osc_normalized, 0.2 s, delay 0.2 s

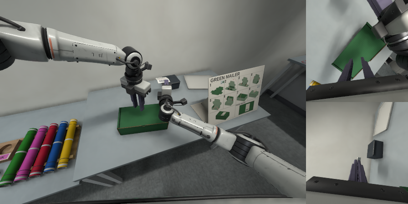R 670 -104 186, 99 -14 -9, -10 -4 -99, 0. L 500 61 157, -1 0 -100, -56 -83 0, 32. Base. Camera 149 -3 571, 68 -2 -74, -3 -100 0

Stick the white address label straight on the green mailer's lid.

[-0.263, 0.131, -0.017, 0.047, -0.001, -0.010, 1.00, 0.083, -0.018, 0.037, 0.000, 0.000, 0.341, 0.50, 0.000, 0.000, 0.000]
